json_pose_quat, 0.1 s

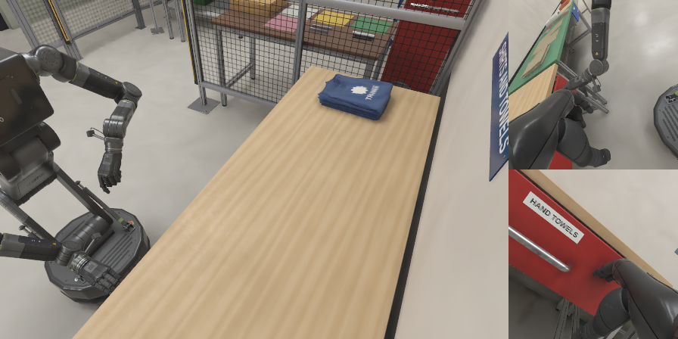R 549 -179 670, 64 0 -77, 77 0 64, 96, tips 15 -12 123, 21 101 126, 4 107 125, -13 107 121, -28 103 103. L 333 83 853, 0 0 -100, -26 97 0, 46, tips 15 -5 124, 15 -88 125, 6 -44 74, -10 -40 66, -21 -39 60. Base. Camera 1205 -363 1761, -33 61 -72, 88 47 0
{"right": {"position": [0.549, -0.179, 0.670], "rotation": [0.242, 0.666, 0.663, 0.241], "gripper": 0.096, "thumb": [0.015, -0.012, 0.123], "index": [0.021, 0.101, 0.126], "middle": [0.004, 0.107, 0.125], "ring": [-0.013, 0.107, 0.121], "little": [-0.028, 0.103, 0.103]}, "left": {"position": [0.333, 0.083, 0.853], "rotation": [0.002, 0.132, -0.991, 0.002], "gripper": 0.046, "thumb": [0.015, -0.005, 0.124], "index": [0.015, -0.088, 0.125], "middle": [0.006, -0.044, 0.074], "ring": [-0.010, -0.040, 0.066], "little": [-0.021, -0.039, 0.060]}, "base": [0.000, 0.000, 0.000]}

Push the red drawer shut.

{"right": {"position": [0.551, -0.179, 0.670], "rotation": [0.242, 0.665, 0.664, 0.241], "index": [0.021, 0.106, 0.124], "middle": [0.005, 0.111, 0.124], "ring": [-0.013, 0.107, 0.122], "little": [-0.028, 0.104, 0.102]}, "left": {"position": [0.332, 0.083, 0.854], "rotation": [0.001, 0.132, -0.991, 0.002], "middle": [0.006, -0.044, 0.075], "ring": [-0.010, -0.040, 0.067]}}
